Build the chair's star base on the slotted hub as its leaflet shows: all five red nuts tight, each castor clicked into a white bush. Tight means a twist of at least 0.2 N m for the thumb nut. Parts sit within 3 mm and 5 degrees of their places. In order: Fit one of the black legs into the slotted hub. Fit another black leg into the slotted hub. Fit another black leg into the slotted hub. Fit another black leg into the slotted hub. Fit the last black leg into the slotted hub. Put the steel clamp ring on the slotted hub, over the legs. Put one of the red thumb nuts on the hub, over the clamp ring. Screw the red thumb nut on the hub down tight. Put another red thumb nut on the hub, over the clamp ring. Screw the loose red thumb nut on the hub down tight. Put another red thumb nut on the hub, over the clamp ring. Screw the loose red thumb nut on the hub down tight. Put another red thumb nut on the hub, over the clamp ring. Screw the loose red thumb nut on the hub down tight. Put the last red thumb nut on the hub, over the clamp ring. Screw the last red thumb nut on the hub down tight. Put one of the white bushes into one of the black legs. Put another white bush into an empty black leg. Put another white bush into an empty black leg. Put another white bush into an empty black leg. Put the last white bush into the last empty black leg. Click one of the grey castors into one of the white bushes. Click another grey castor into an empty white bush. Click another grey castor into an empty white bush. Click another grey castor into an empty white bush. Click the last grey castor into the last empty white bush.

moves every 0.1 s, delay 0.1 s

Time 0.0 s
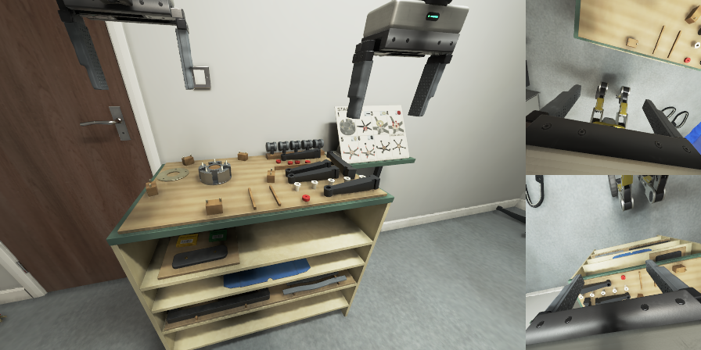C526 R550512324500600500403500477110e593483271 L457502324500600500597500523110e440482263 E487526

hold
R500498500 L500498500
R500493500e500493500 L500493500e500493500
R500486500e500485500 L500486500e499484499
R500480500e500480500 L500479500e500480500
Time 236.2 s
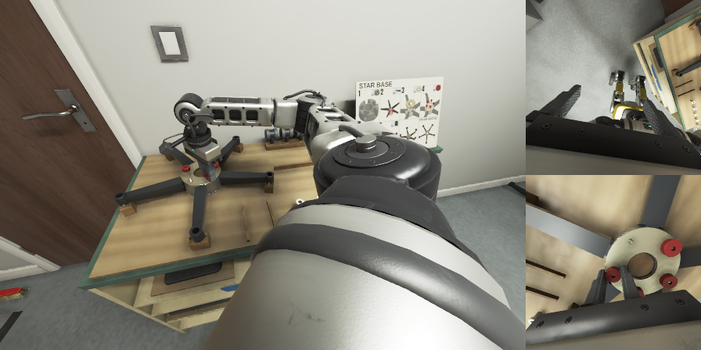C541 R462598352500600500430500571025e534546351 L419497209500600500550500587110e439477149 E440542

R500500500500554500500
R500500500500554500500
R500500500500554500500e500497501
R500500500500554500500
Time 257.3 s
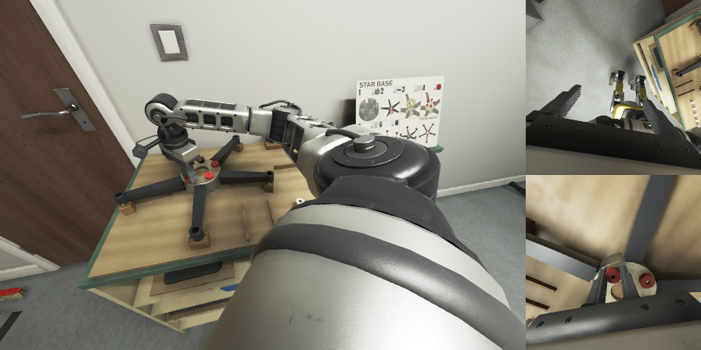C541 R448597349500600500425500566023e519552349 L419497209500600500550500587110e439476149 E440542

R500500500500560500500
R500501500500559500500
R500501500500559500500
R500501500500559500500
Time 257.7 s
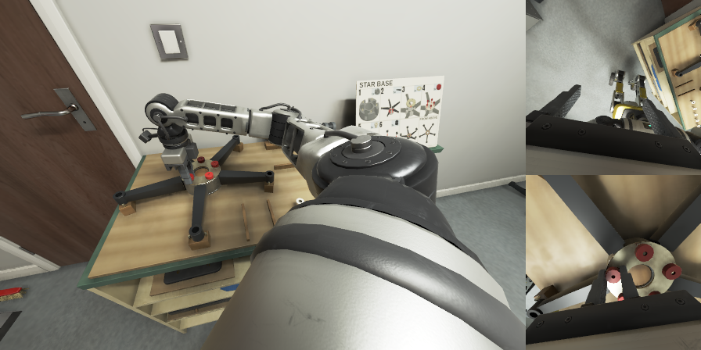C541 R448597349500600500505500600023e519553348 L419497209500600500550500587110e439476149 E440542

R500501500500559500500
R500501500500559500500
R500500500500559500500
R500500500500559500500
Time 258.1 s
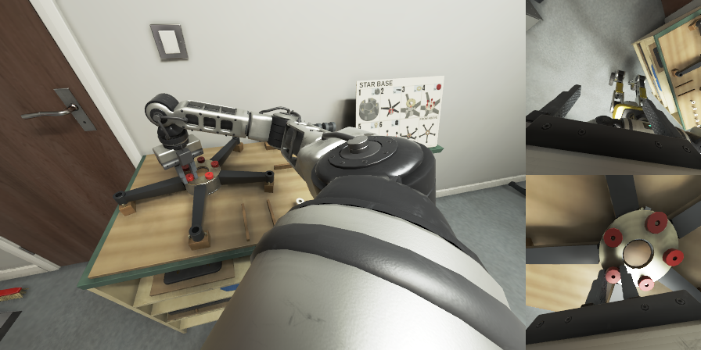C541 R448597349500600500587500549023e519556348 L419497209500600500550500587110e439476149 E440542

R500501500500559500500
R500501500500559500500
R500501500500560500500
R500501500500560500500
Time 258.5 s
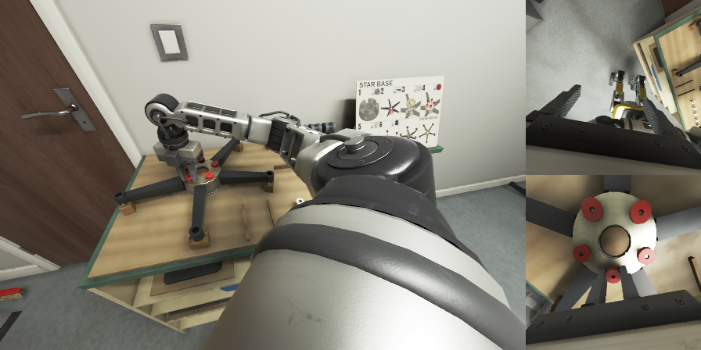C541 R448597349500600500593500463023e518558347 L419497209500600500550500587110e439476149 E440542

R500500500500555500500
R500500500499534500500
R500500500499508500512
R500500500500477500500
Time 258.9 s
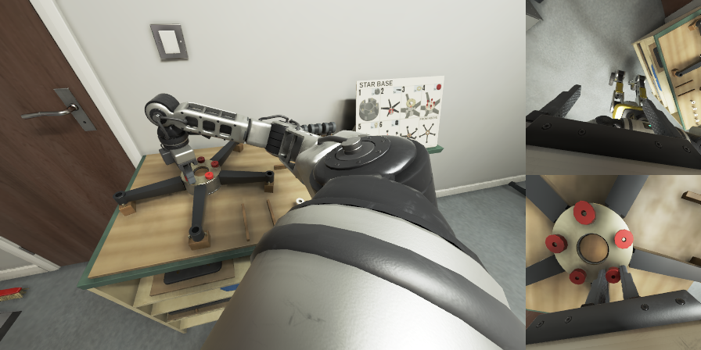C541 R448597349500600500563500422023e518560346 L420497209500600500550500587110e439476149 E440542

R500500500500453500500
R500499500500443500500
R500500500500441500500
R500500500500441500500
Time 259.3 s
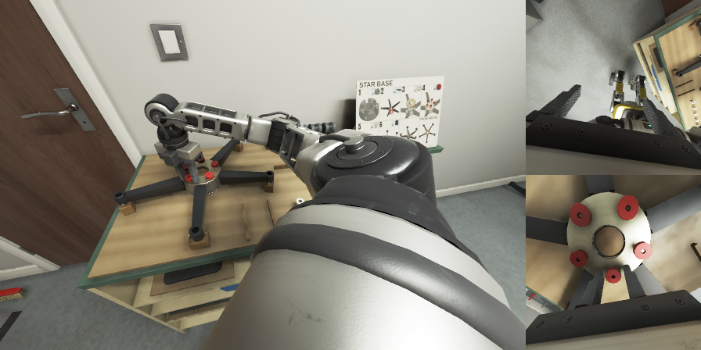C541 R448597349500600500598500479035e518558347 L419497209500600500550500587110e439476149 E440542

R500500500500441500500
R500500500500441500500
R500499500500441500500
R500500500500441500500
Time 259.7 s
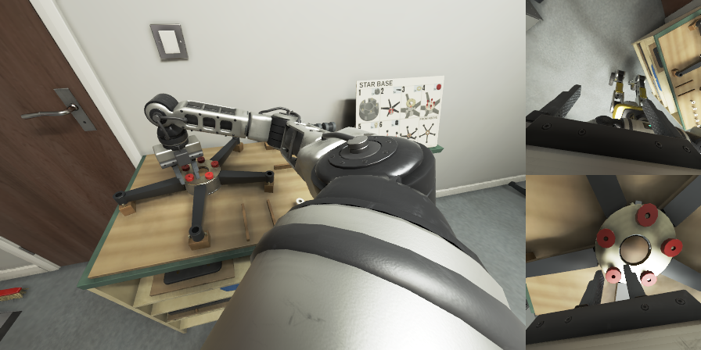C541 R448597349500600500570500571035e519555348 L419497209500600500550500587110e439476149 E440542

R500500500500441500500
R500500500500441500500
R500500500499441500500
R500500500499441500500
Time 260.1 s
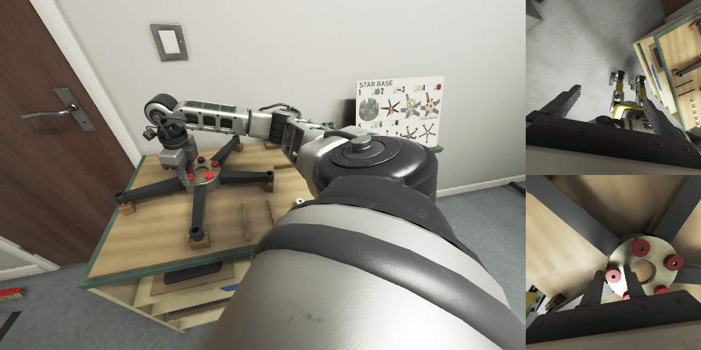C541 R448597349500600500488500599035e519553348 L419497209500600500550500587110e439476149 E440542

R500500501500441500500
R500500500500441501500
R500500500500441500500
R500500500500441500500
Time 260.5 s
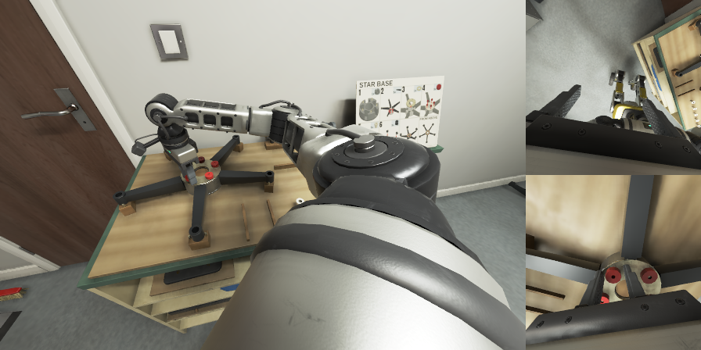C541 R448597349500600500415500553035e519551349 L420497209500600500550500587110e439476149 E440542

R500500500500441500500
R500500500500441500500
R500499500500441500500
R500500500500441500500
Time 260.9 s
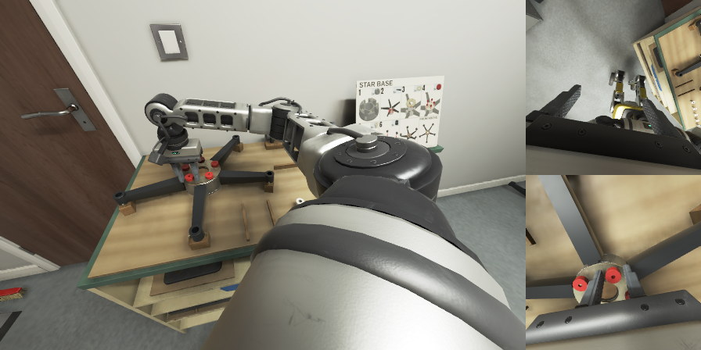C541 R448597349500600500402500478035e519550349 L419496209500600500550500587110e439476149 E440542

R500500500500441500500
R500500500500441500500
R500500500500445500500
R500500500500465500500
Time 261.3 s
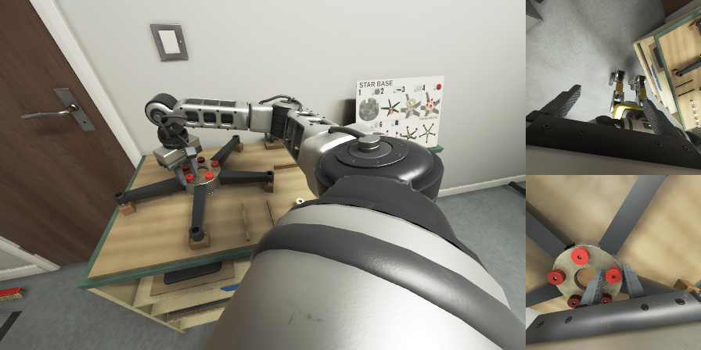C541 R448597349500600500464500407035e520549349 L419497209500600500550500587110e439476149 E440542

hold
R500500500500498500500
hold
hold
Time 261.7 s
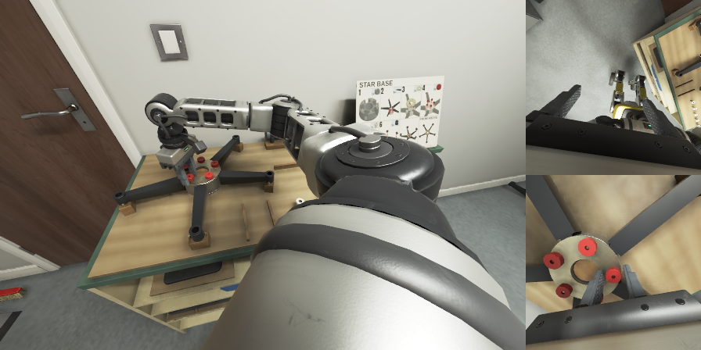C541 R448597349500600500475500403035e520548350 L419497209500600500550500587110e439476149 E440542

R500500500500525500465
R500500500500550500500
R500501500500559500500
R500501500500559500500
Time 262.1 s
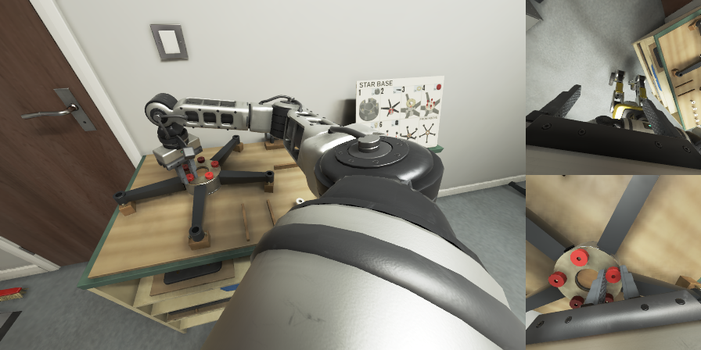C541 R448597349500600500425500434024e520549349 L419497209500600500550500587110e439476149 E440542

R500501500500559500500
R500501500499559500500
R500501500500559500500
R500501500500559500500
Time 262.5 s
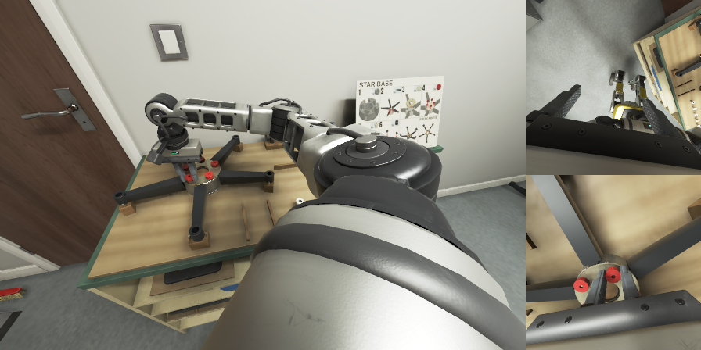C541 R448597349500600500401500516024e519551349 L419497209500600500550500587110e439476149 E440542

R500501500500559500500
R500501500500559500500
R500501500500559500500
R500501500500560500500
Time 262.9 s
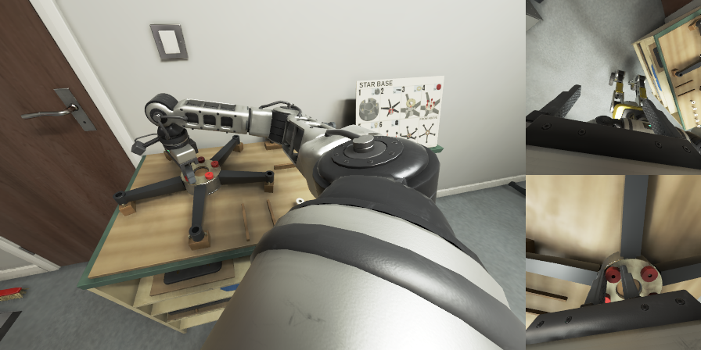C541 R448597349500600500442500581024e519552349 L419497209500600500550500587110e439476149 E440542

R500501500500560500500
R500501500500559500500
R500501500500559500500
R500501500500559500500
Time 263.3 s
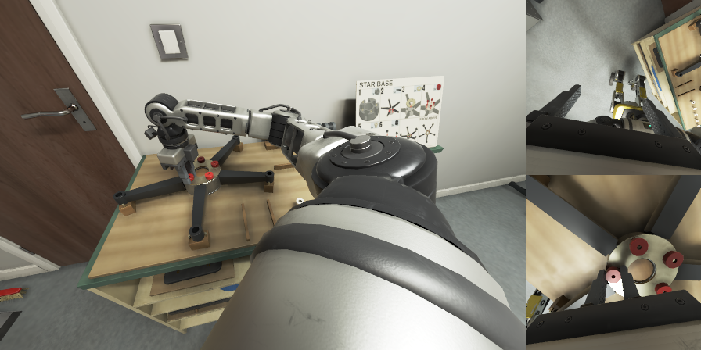C541 R448597349500600500527500596024e519554348 L419497209500600500550500587110e439476149 E440542

R500501500500559500500
R500501500500559500500
R500501500500559500500
R500501500500559500500
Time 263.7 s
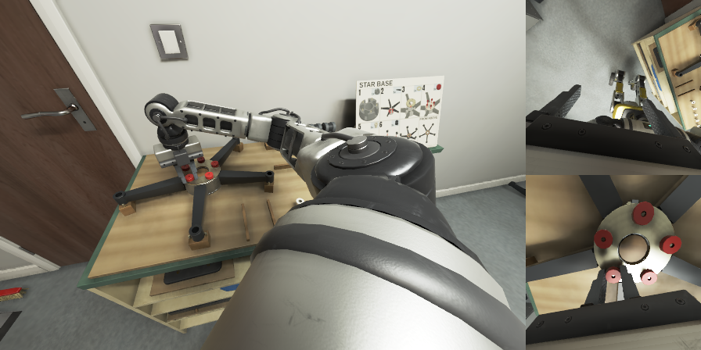C541 R448597349500600500592500539024e518556347 L419497209500600500550500587110e439476149 E440542

R500501500500560500500
R500501500500560500500
R500501500500559500500
R500501500500555500500e500502499
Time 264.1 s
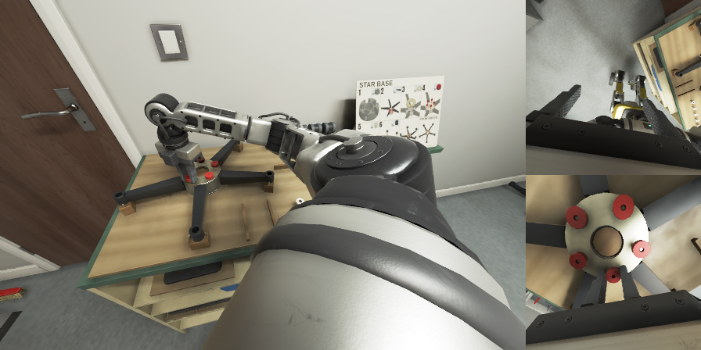C541 R448597349500600500582500443024e518559346 L419497209500600500550500587110e439476149 E440542

R500501500500534500500
R500500500500508500511
R500500500500477500500
R500499500500453500500
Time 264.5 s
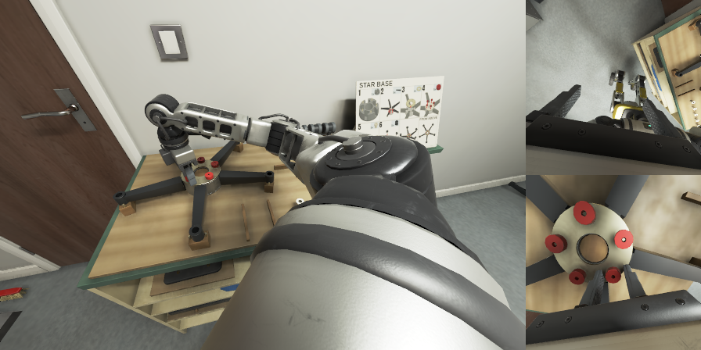C541 R448598349500600500573500431035e518559346 L419497209500600500550500587110e439476149 E440542

R500499500500443500500
R500500500500441500500
R499500500500441501500
R499500500500441501500
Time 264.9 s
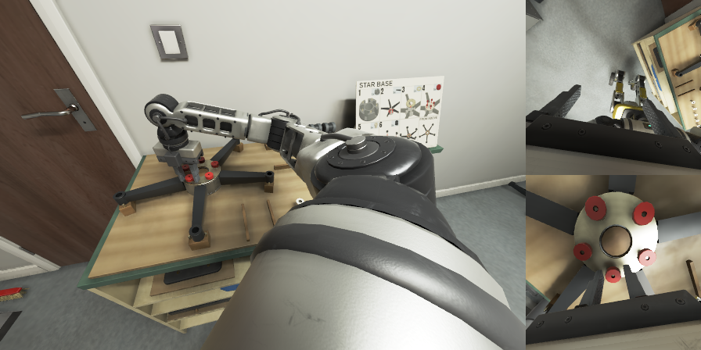C541 R448598349500600500599500512035e518556347 L419497209500600500550500587110e439476149 E440542

R500499500500441500500
R500500500500441500500
R500500501500441500500
R500500501500441500500
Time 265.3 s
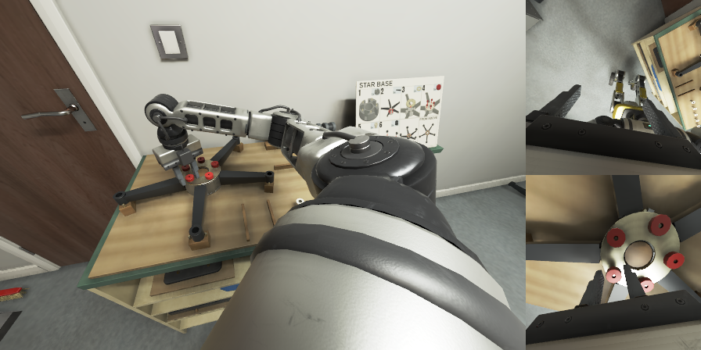C541 R448598349500600500562500578035e519555348 L419497209500600500550500587110e439476149 E440542

R501500500500441500500
R500500500500441500500
R500500500500441500500
R500500500500441500500
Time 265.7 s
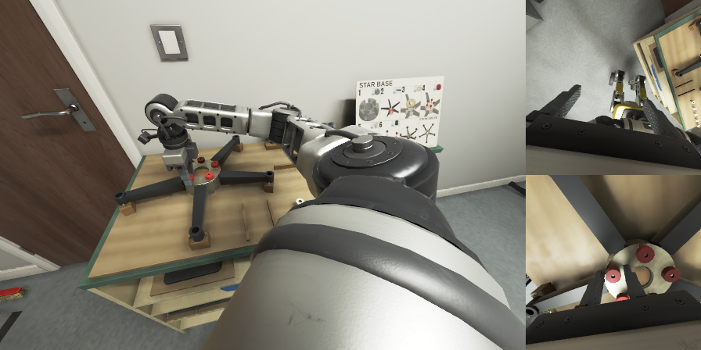C541 R448597349500600500467500594035e519552349 L419497209500600500550500587110e439476149 E440542

R500500500500441500500
R500500500500441500500
R500500500500441500500
R500500500500441500500
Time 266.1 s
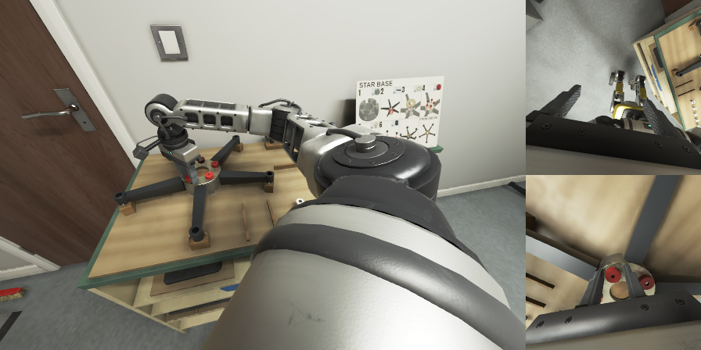C541 R448598349500600500406500533035e519551349 L419497209500600500550500587110e439476149 E440542

R500499500500441500500
R500500500500440500500
R500500500499440500500
R500500500500441500500
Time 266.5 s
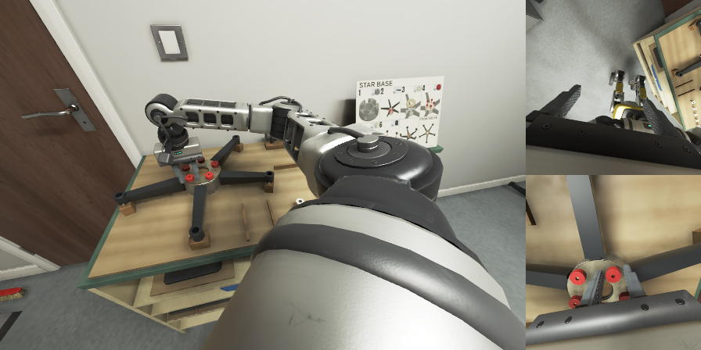C541 R448597349500600500416500446035e520549349 L419497209500600500550500587110e439476149 E440542

R500500500500441500500
R500500500500445500500
R500500500500466500500
R500500500500488500500
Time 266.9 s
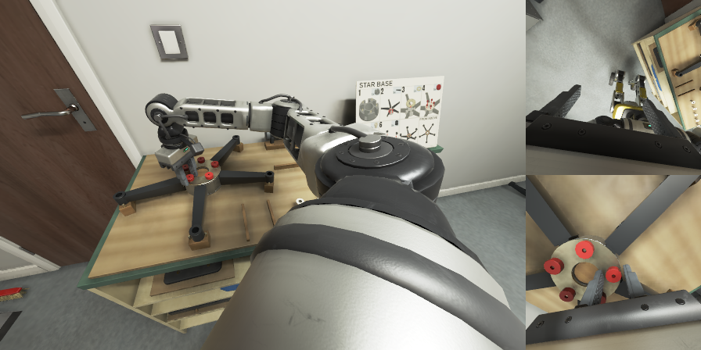C541 R448597349500600500473500404035e520548350 L419497209500600500550500587110e439476149 E440542

hold
hold
R500500499500525500465
R500500499500550500500
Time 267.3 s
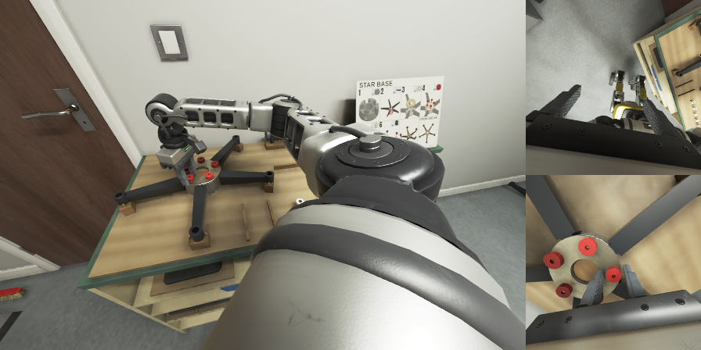C541 R448597349500600500461500408034e520548350 L419497209500600500550500587110e439476149 E440542

R500501500500558499500
R500501500500559499500
R500501500500560500500
R500501500500559500500
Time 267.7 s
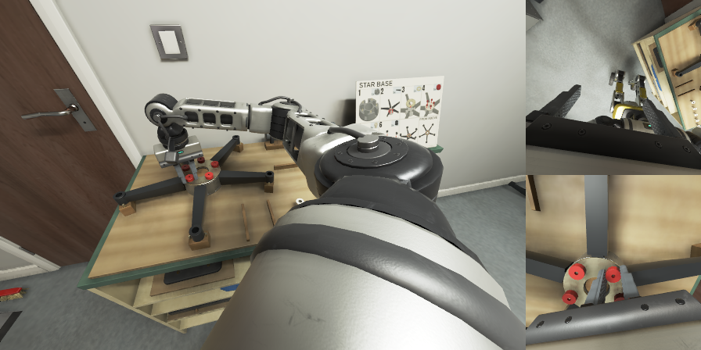C541 R448597349500600500408500462025e519549349 L419497209500600500550500587110e439476149 E440542

R500501500500559500500
R500501500500559500500
R500501500500559500500
R500501500500559500500
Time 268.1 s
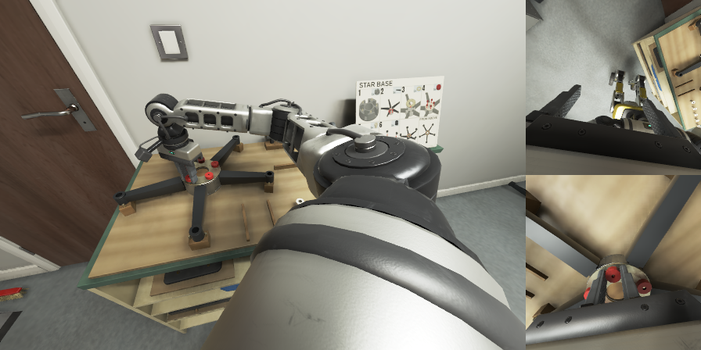C541 R448597349500600500418500557024e519551349 L419497209500600500550500587110e439476149 E440542

R500501500500559500500
R500501500500559500500
R500501500500560500500
R500501500500560500500
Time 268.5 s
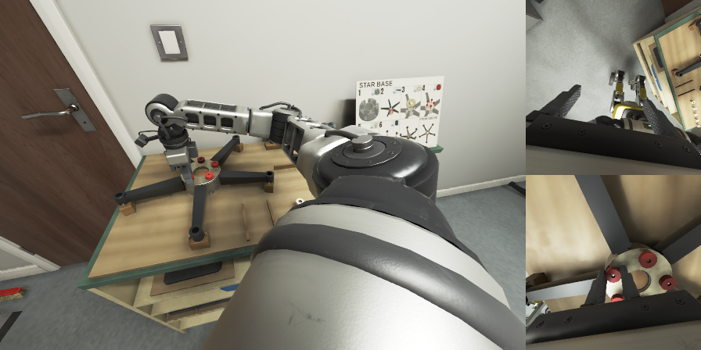C541 R448597349500600500494500600024e519553348 L419497209500600500550500587110e439476149 E440542

R500501500500559500500
R500501500500559500500
R500501500500559500500
R500501500500559500500
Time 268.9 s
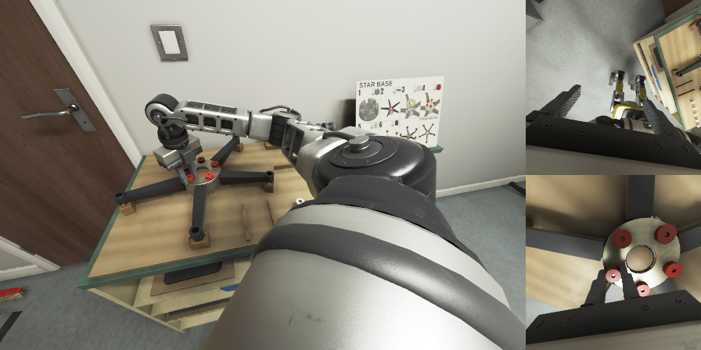C541 R448597349500600500566500575024e519555348 L419497209500600500550500587110e439476149 E440542

R500501500500559500500
R500501500499559500500
R500501500499559500500
R500501500500560500500
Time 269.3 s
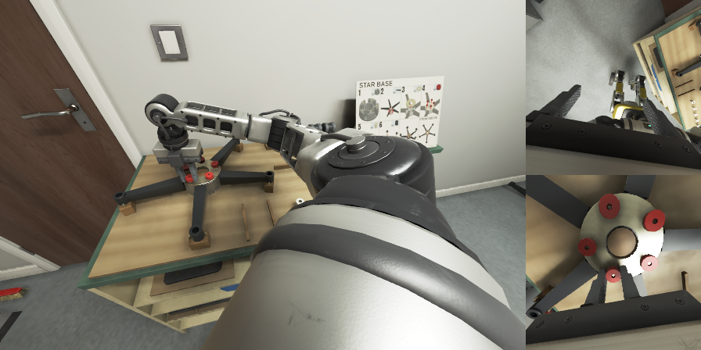C541 R448597349500600500600500496024e518557347 L419497209500600500550500587110e439476149 E440542

R500501500500560500500
R500501500500555500500
R500501500500534500500
R500500500500508500511
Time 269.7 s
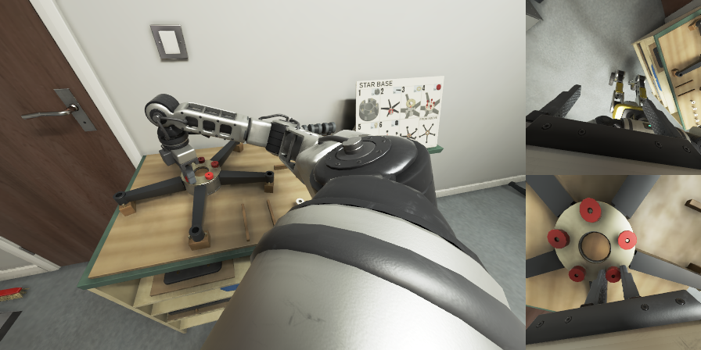C541 R448597349500600500564500423024e518559346 L419497209500600500550500587110e439476149 E440542

R500500500500477500500
R500499500500453500500
R500499500500443500500
R500500501500441500500
